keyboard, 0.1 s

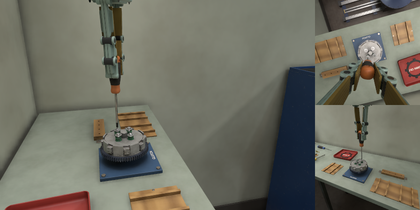R -115 118 661, 0 100 0, -16 0 -99, 31. Base. Camera 395, 0 32 95, 100 0 0

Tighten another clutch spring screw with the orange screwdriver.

> q9 x9
